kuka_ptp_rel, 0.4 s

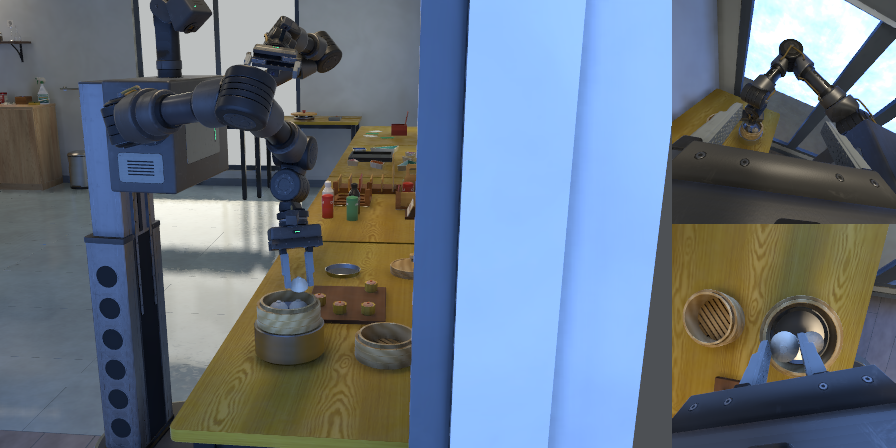R joints 104 30 -128 120 -75 -14 59, 473 -319 899, 16 -31 -94, -88 -48 0, 38. L joints 116 40 -65 144 -38 -4 -31, 324 -7 1335, 17 -94 -29, -97 -22 14, 110. Torso joints 744. Camera 838 -1639 1382, -20 95 -25, 98 21 0

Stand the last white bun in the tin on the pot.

R: PTP_REL {A1 0.10, A2 2.99, A3 -0.77, A4 0.09, A5 -1.10, A6 0.64, A7 3.32}
R: GRIP(37.9)
L: PTP_REL {A1 -0.08, A2 0.16, A3 0.03, A4 0.02, A5 0.05, A6 0.08, A7 -0.09}
